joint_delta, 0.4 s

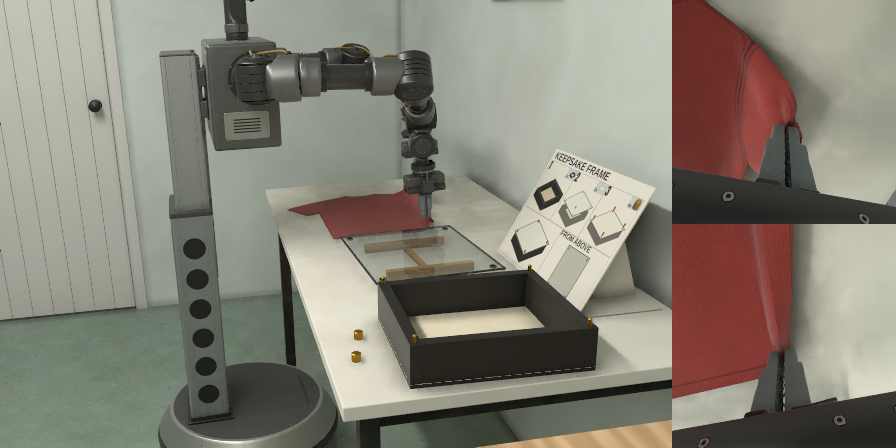R joints 92 12 -125 89 -55 -1 -101, 544 -137 41, 6 0 -100, 100 -4 6, 4. L joints 90 11 -114 66 -66 6 55, 629 156 79, 7 0 -100, 100 -3 7, 2. Torso joints 775. Base. Camera -115 -2042 639, 19 94 -29, 98 -21 -4

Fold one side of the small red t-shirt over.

R518515504610489396575499 L533576541724479385626501 T501
